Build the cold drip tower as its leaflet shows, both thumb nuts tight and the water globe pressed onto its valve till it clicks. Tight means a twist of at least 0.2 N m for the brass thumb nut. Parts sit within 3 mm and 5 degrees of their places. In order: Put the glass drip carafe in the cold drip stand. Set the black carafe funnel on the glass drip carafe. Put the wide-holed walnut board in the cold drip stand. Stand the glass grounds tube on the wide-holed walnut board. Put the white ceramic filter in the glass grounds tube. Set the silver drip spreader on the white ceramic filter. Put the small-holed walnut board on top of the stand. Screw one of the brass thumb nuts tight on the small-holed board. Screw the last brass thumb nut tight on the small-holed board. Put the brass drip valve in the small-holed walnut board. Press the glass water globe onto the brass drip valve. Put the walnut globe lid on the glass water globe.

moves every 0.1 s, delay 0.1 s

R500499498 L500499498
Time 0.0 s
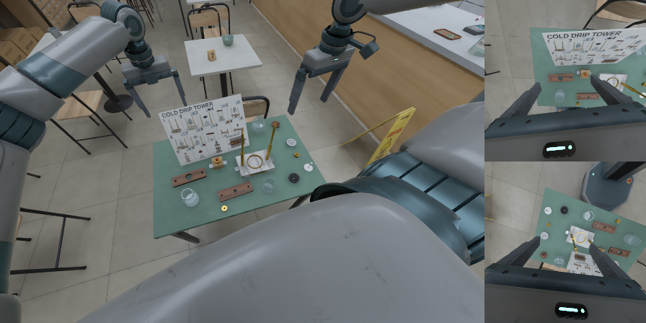C559 R556593363500600500410500455128e628503324 L428607374500600500590500545128e387554301

B500496500
B500485500
R501499499 B500470500
B500458500
L506499502 B500451500
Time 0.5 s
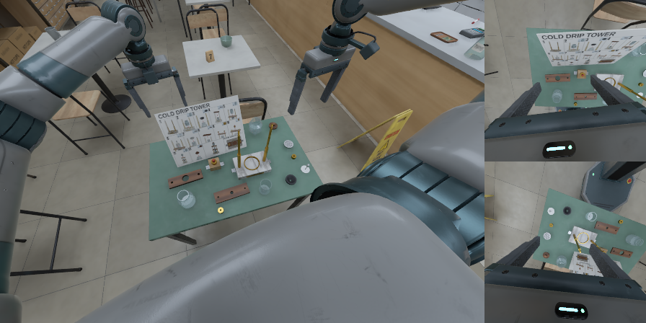C559 R557592363501600500410501455128e629503324 L429607375501600500589499545128e387554301

L504499501 B500449500
B500452500
B500461501
B500474501
B500488500
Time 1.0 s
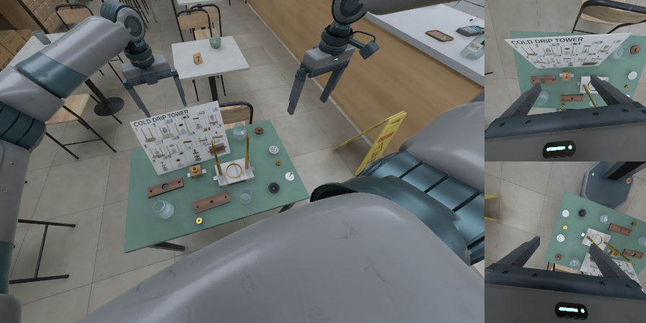C559 R555594363499600499410499456128e625503322 L427607374499600499590501545128e384553299

hold
hold
hold
hold
hold
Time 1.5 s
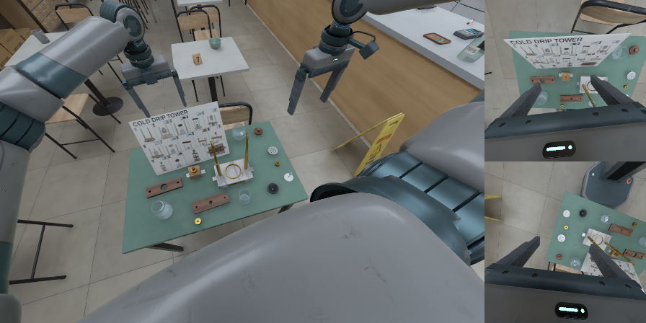C559 R556593363500600500410500455128e629503324 L428607374500600500589500545128e388554301

hold
hold
hold
hold
hold
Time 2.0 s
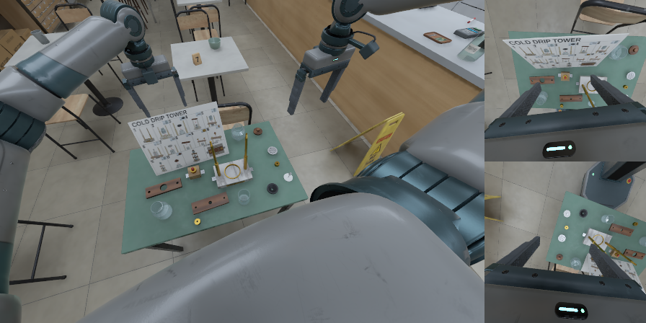C559 R556593363500600500410500455128e628503324 L428607374500600500590500545128e387554301

hold
hold
R501500498500501500500
R503503498500503500500
R508508499500506499500
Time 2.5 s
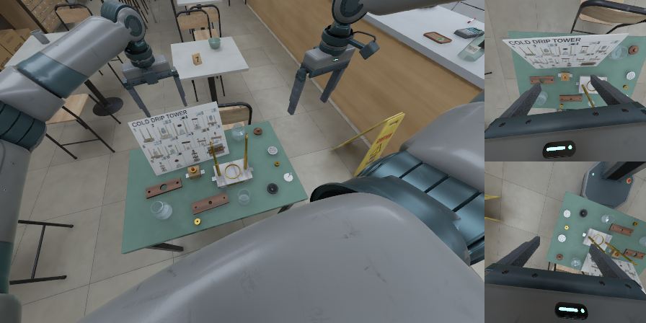C559 R556593363500600500410500456128e628503324 L428607374500600500590500545128e387554301

R514514499500509499500
R521521499500513499500e512522498
R526528498500517498500e519531496
R529536496500520498500e521538495
R529542493500523498500e520544495
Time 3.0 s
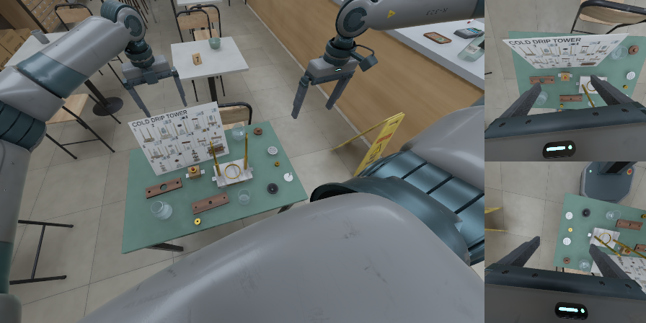C559 R563601363501600499404501470128e633510323 L428607374500600500590500545128e387554301

R529550490500525497500e521550494
R526555487500527497500e519555494
R523561484500528497500e518561493
R517565480500528497500e514565494
R510568476499528497500e511571495
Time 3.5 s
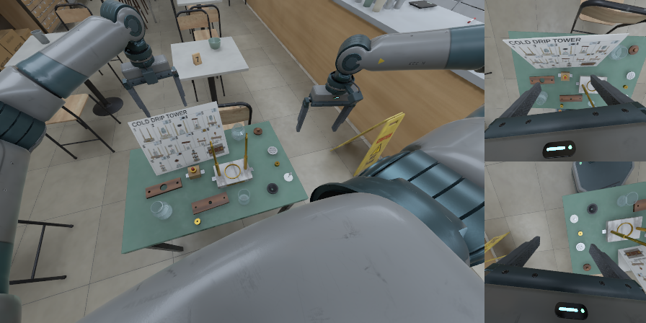C559 R573622360503600498400504505128e641530320 L428607374500600500590500545128e387554301

R502569473500528498500e506575494
R493569471500527498500e502581494
R485566470501525499500e496582494
R476563469501523499500e490582496
R468559470501522500500e484578498
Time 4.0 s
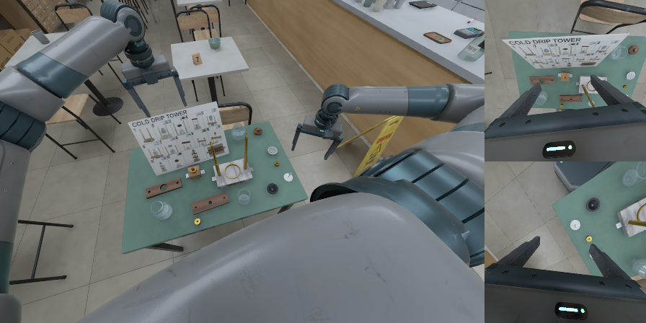C559 R573649350505600496409506541128e644557317 L428607374500600500590500545128e387554301

R462553471502520500500e480573500
R459547472502518501500e477566501
R457540473503516501500e476560501
R459533476503514502500e474551502
R461527478503512502500e476544502
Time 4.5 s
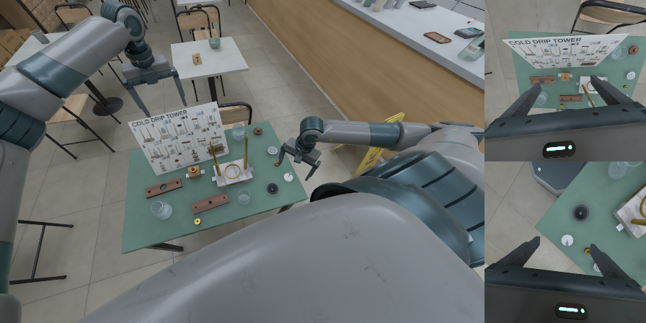C559 R558669339503600496423505563128e637585317 L428607374500600500590500545128e387554301

R465521481503510502500e478537502
R469516484502508502500e480530502
R475512487502506502500e484523501
R483507491
R490504494501502501500
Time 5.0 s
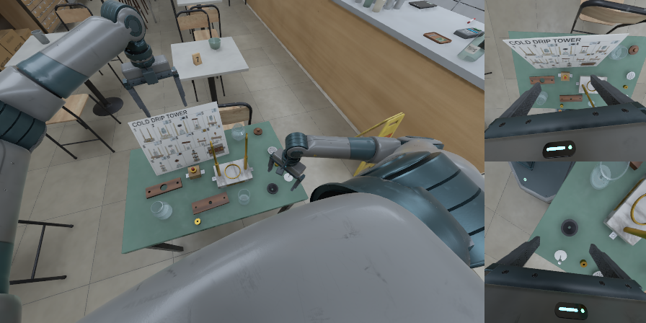C559 R546677333501600499431501572128e629599317 L428607374500600500590500545128e387554301

R495501497
hold
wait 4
R500498498
hold
hold
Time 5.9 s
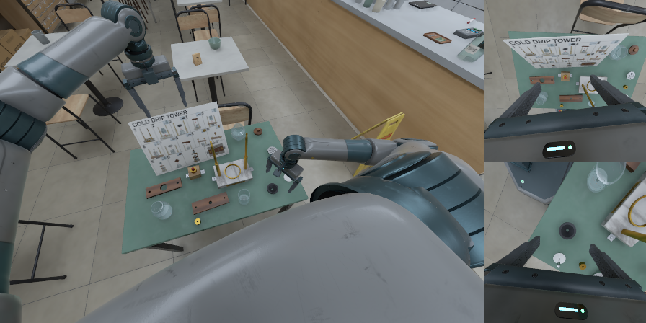C559 R544678332500600500432500573128e627602317 L428607374500600500590500545128e387554301

hold
L498503493500503500500
L496509487500506500493
L492520475500511500500
L489529464500516500493
L487536456500521500500
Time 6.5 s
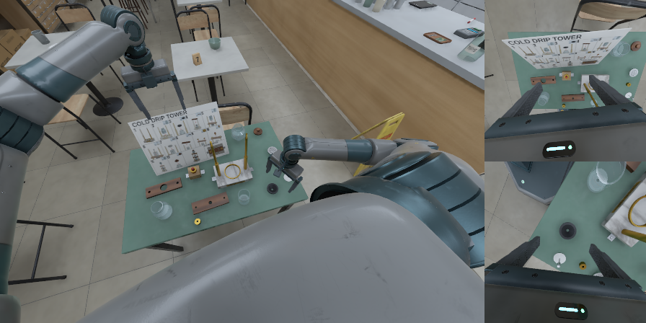C559 R544678332500600500432500573128e627602317 L427609371500600500592500540121e384556299

L486539452500523500494
L486541449500524499500
L486542449499524499494
L485542448499525500500
L485542449499525500494
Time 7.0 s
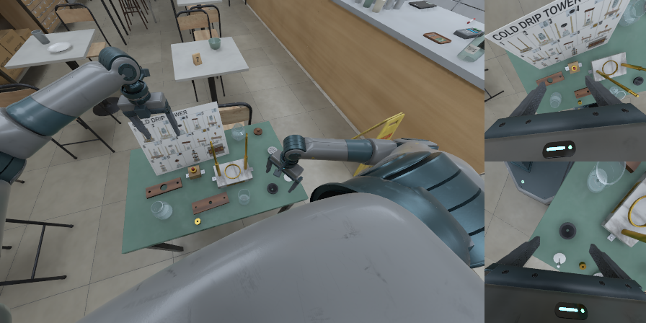C559 R544678332500600500432500573128e627601317 L422625354500600500599500511102e371566286

L485542449500525500500e473520462
L485542449499525500494
L485542449500524499500
L486542448499524499494
L486542448500524500500
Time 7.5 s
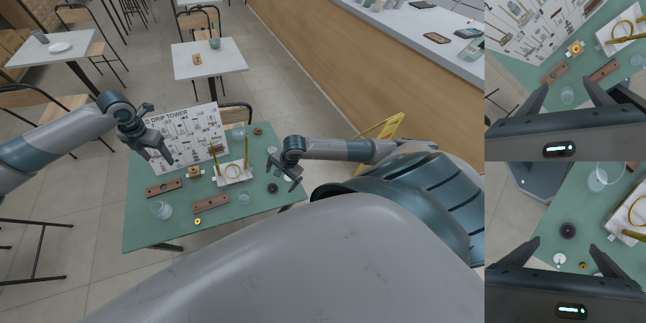C559 R544678332500600500432500573128e628601318 L416641335499600500597501477090e360575271

L486542449500525500494
L486542449500525500500
L485542450500525500500
L486541450499524500500
L487539453500522499500
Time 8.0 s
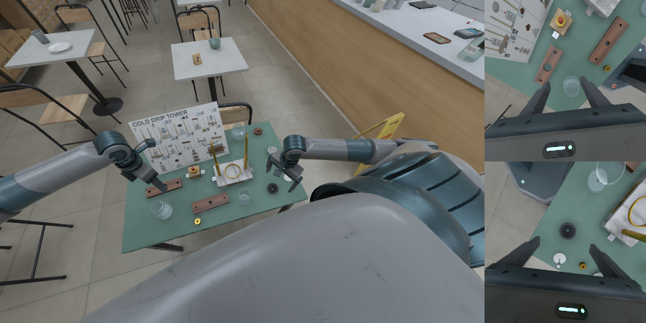C559 R544678332500600500432500573128e628601318 L411658315500600500584501446078e352582254

L489532461500518499500
L492524470500514500500
R500499499 L495513482
hold
hold
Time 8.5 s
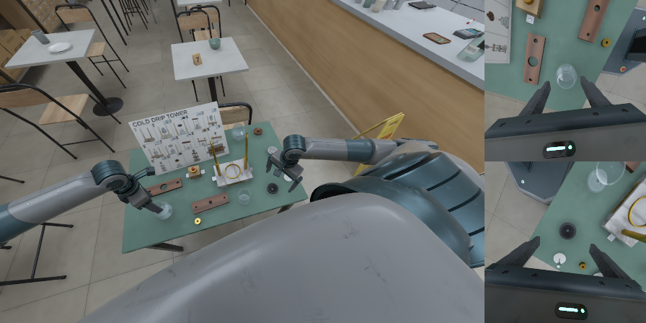C559 R544677332500600500432500573128e628601318 L407670302500600500569500428078e349585242

L500500498
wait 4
L500499499
hold
hold
L500503499
L500508499
L500517499e503506502
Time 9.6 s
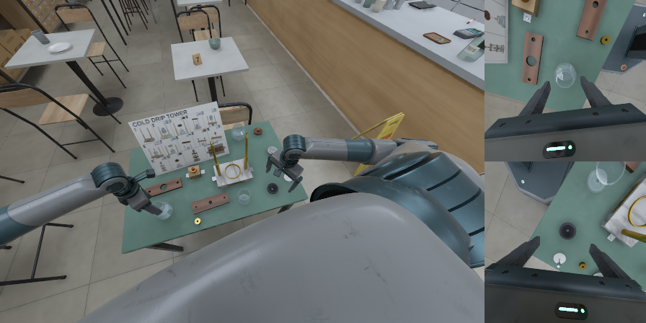C559 R544677332500600500432500573128e628601318 L406671301500600500568500427078e349585241

L500523499
L500523499
L500519499
L500511499
hold
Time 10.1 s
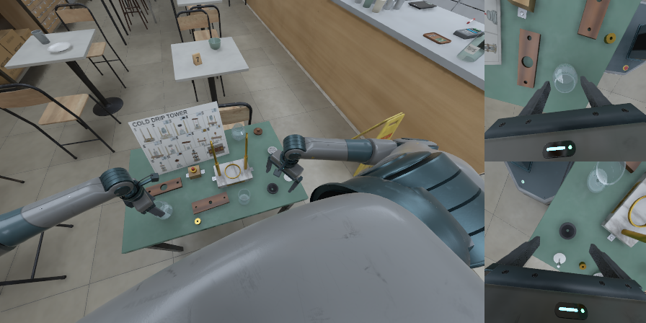C559 R544677332500600500432500573128e628601318 L406679301500600500568500427078e350588241

L500502500
L500500499500500500460
L501500499500500500460
L501499499500500500476
hold
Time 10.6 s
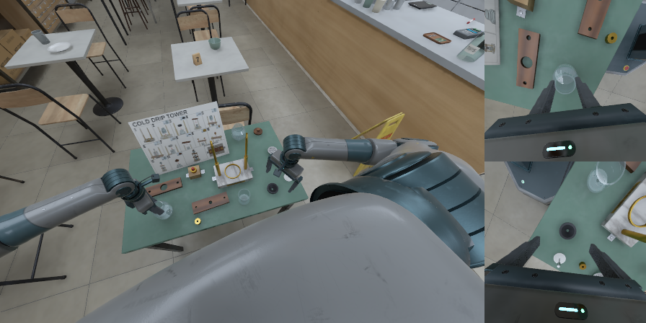C559 R544677332500600500432500573128e628601318 L406680301500600500568500427052e350589242

hold
L502492500500501500500
L506483501500502500500
L521473502500507500500
L539467502500511500500
L555465500500516500500
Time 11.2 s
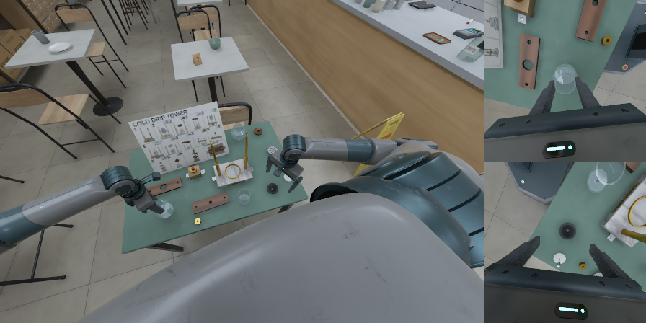C559 R544677332500600500432500573128e628601318 L410675301500600500566500425052e351588243

L564466497500518500500
L568468494500519500500e525500551
L570470493500519499500
L570471494500519499500
L571472497500520499500
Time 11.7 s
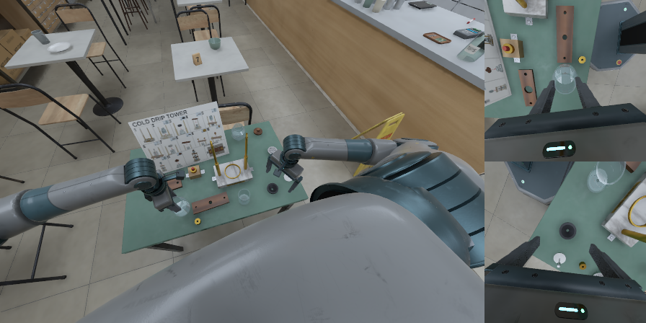C559 R544678332500600500432500573128e627601318 L435663300500600500546500411052e358588260

L571473502499521500500
L571474508500521500500
L568475518500521500500
L565477527500520500500
L559479538500520499500
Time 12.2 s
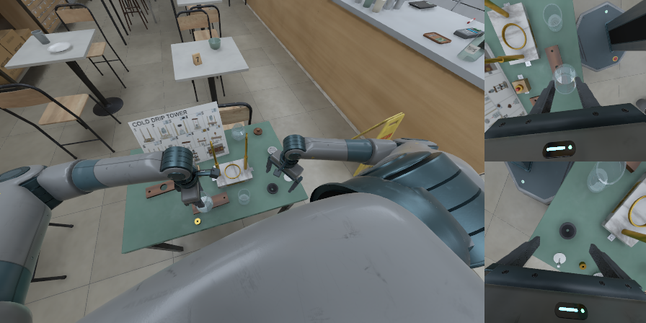C559 R544678332500600500432500573128e627602318 L462653303500600500519500402052e377588284

L553480547500519499500
L545483556501517499500
L538485562501516499500
L530489567501514500500
L523491570501512500500
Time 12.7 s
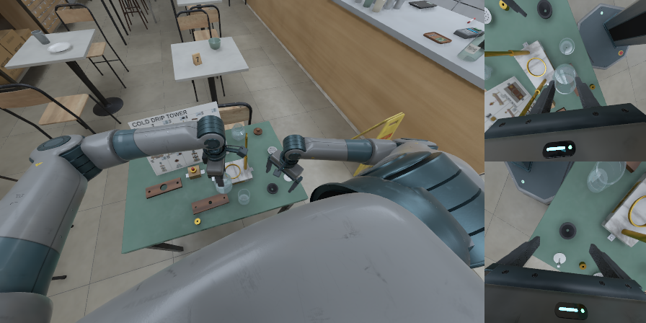C559 R544678332500600500432500573128e627602318 L481647324500600499495499400052e398581301

L517495571502510500500
L511499568502509499500
L506505553
L502510535502504500500
L500509518
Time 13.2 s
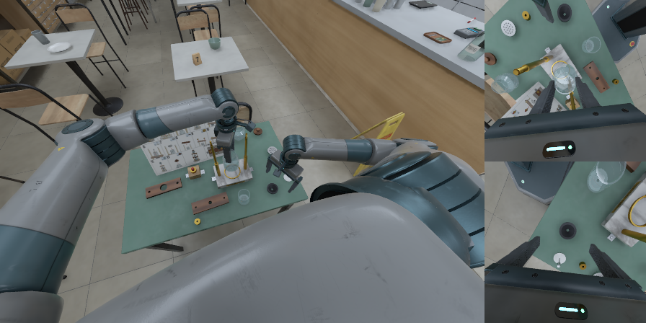C559 R544678332500600500432500573128e627602317 L487646349500600499482499402052e412576309

L499506507501501500500
hold
hold
hold
hold
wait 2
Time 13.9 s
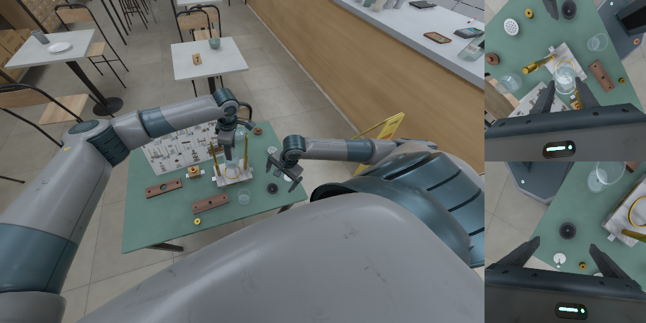C559 R544678332500600500432500573128e627602317 L487649352500600500481500402052e414577309

L499499498
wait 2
L499503498
L498509499
L498521499
L498532499
L499541499e507521495
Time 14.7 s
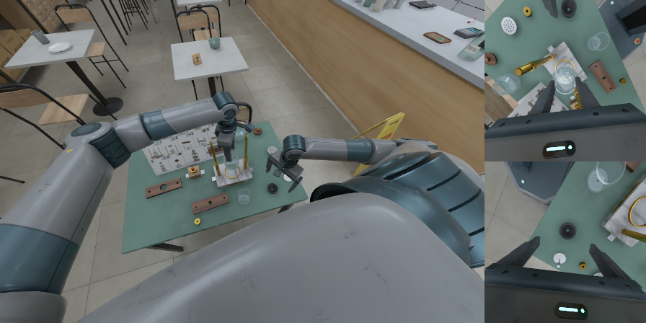C559 R544678332500600500432500573128e627602317 L487653352500600499481499402052e414578309

L499544499e507522494
L500538499
L500530499
L500521498
L500516498
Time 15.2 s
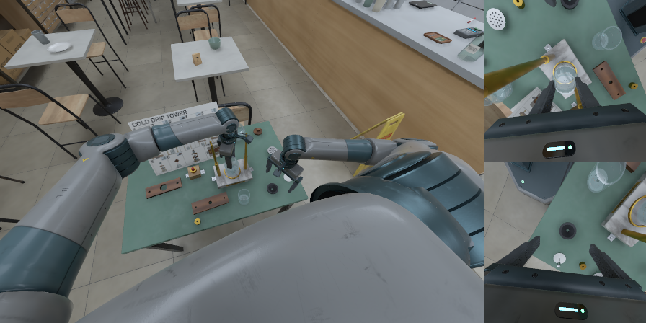C559 R544678332500600500432500573128e627602317 L487668352500600499481499402052e416586306

L500512499
L499509499
L499506499
hold
hold
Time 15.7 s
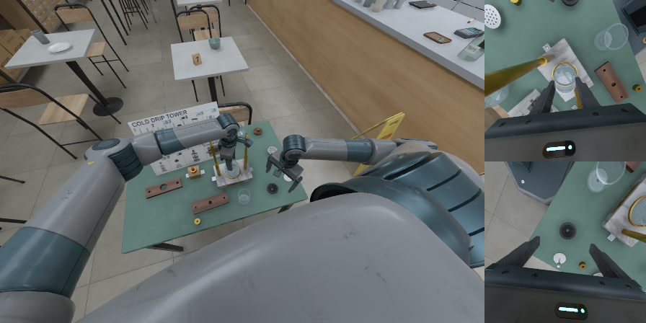C559 R544678332500600500432500573128e627602317 L487673352500600500481500402052e417589306

hold
L500501499500500500514
hold
hold
hold
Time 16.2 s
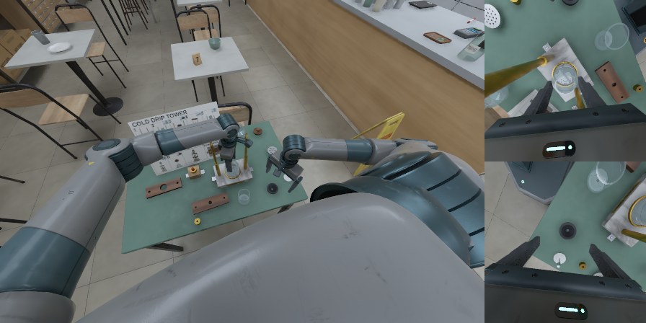C559 R544678332500600500432500573128e627602317 L487673352500600500481500402066e417589305

R498502498500500500489 L499494498
R497507497 L499485498
R493516495500500500465 L499472499
R489527493 L500457499
R488531492500500500495 L500445498
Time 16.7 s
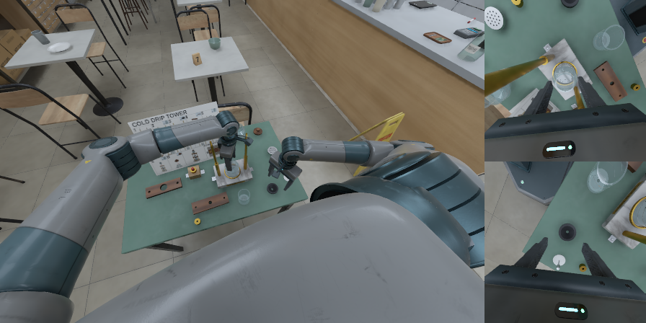C559 R543681331500600500432500573088e626603317 L487668352500600500481500402066e416588306

R490529493 L500438495e491466509
R492520495 L499443481500499500500e486470506
L497457460500498500500e478480499
L493475441499496500503
L487489430499495500500
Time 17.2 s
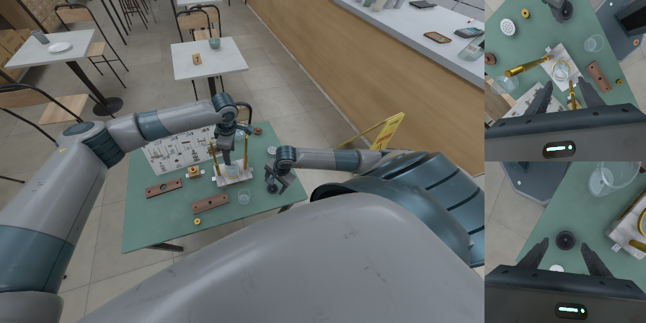C559 R539690329500600499432500573084e622610314 L486648346500600501482501402066e411577308

L477501428499493500505
L466512432499492500500
L454520445499490500503
L443527461499489500500
L436531478499488500503
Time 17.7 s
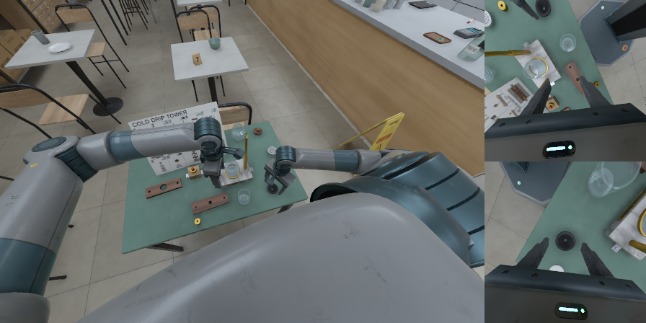C559 R539690330500600500432500573084e622611315 L475650322500600501492501400075e395581300

L432533494499488500500
L432534505499489500500
L431533514499489500500
L432533519500490500504
L432533522500490501500
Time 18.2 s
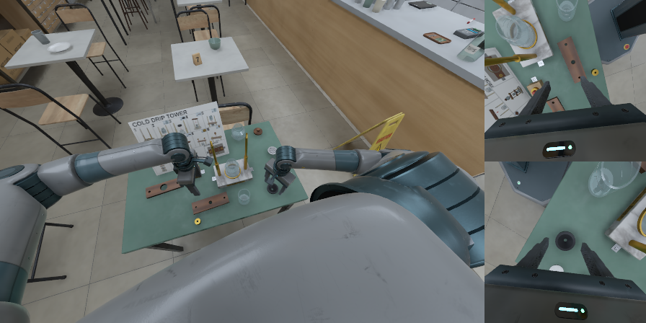C559 R540690330500600500432500573084e622611315 L450663321501600500508499400082e376586284

L432533523501490501500
L432533522501490501500
L432534520501490500500
L432535517501490500500
L432535512501489500503e486505478
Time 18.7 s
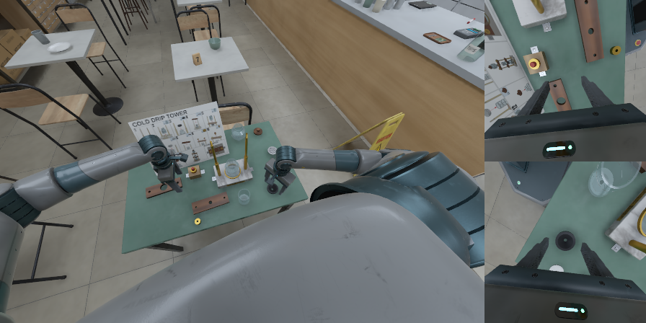C559 R540690330500600500432500573084e622610315 L424677330500600499521499402082e367588272

L432535505501489501500
L440532499501490501500
L452525496501492501500
L468516495
L482509496500497500500
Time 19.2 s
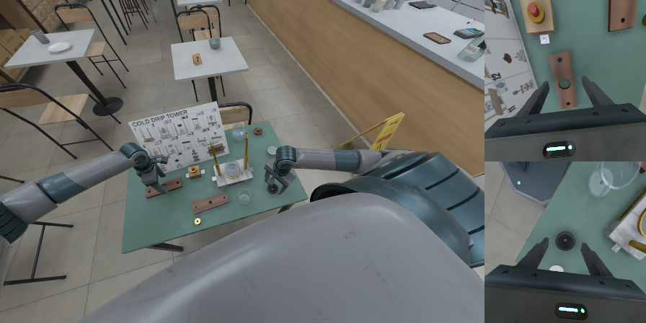C559 R540690330500600500432500573084e623610315 L401689332500600500534500406085e362590264

hold
hold
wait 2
R500503499
R500507499
R501515500
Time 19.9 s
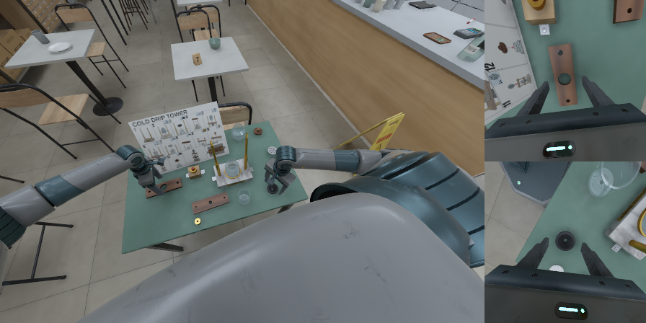C559 R540690330500600500432500573084e623610315 L397691331500600499535499406085e361591262

R500520500
R500521500
R500517499
hold
hold
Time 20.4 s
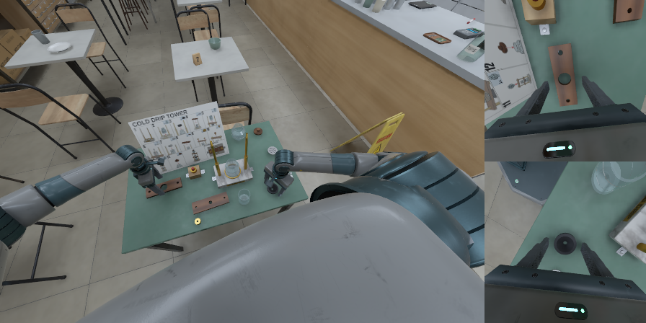C559 R540697330500600499432501573084e621613313 L397691331500600499535499406085e361591262

R500501499
R500500499501500500460
R500500499501500500460
R500499499500500500473
R500499500500500500500
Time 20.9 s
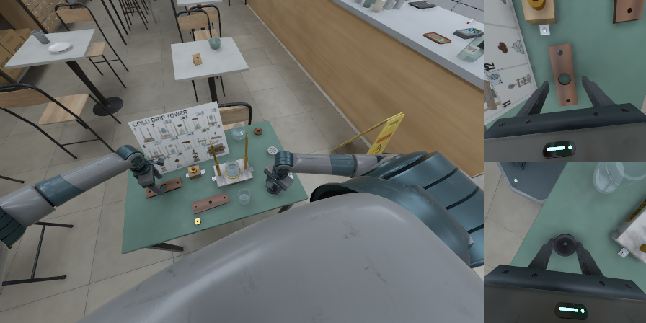C559 R540698330500600500432500573057e621613313 L397691331500600499535499406085e361591262

R500498500
R499491500
R496481500
R487465498
R476452496
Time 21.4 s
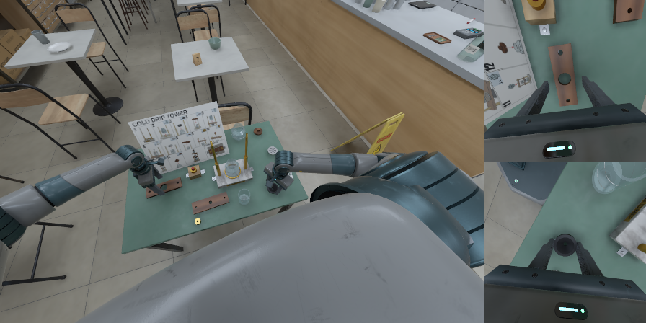C559 R540696330500600500432500573056e621613313 L397691331500600499535499406085e361591262

R467443492
R461439490
R456438489e454514532
R454439491e446504545
R451441496e440491558
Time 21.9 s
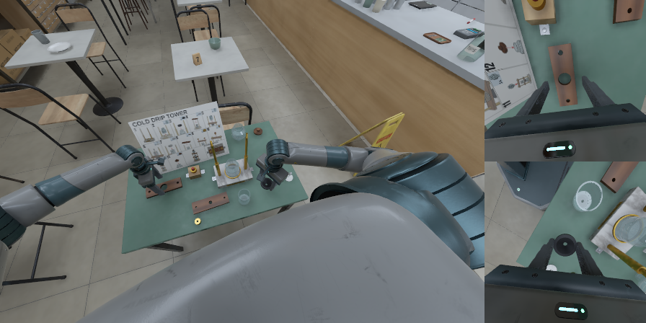C559 R528676328500600500432500573056e612616321 L397691331500600499535499406085e361591262

R449443503e436478566
R448448514e436465568
R447452524e440454566
R448460535e447444561
R450466543e454439553
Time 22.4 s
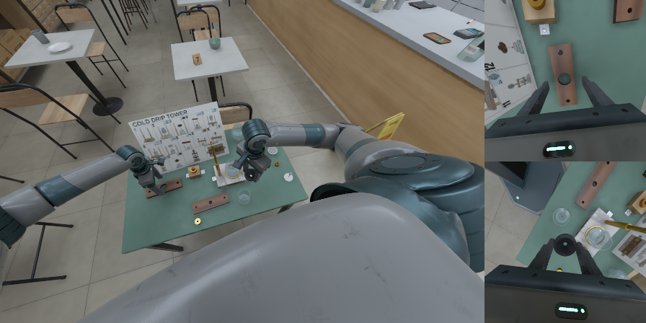C559 R508655330500600500432500573056e589608345 L398691331500600499535499406085e361591262

R453476550e460446541
R458485553e467461528
R469498543
R481507528
R491509514
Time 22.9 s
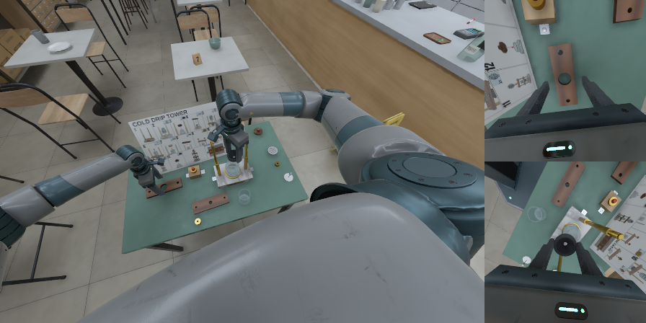C559 R490646348501600499432501573056e573590360 L398691331500600499535499406085e361591261

hold
hold
R500501500
hold
hold
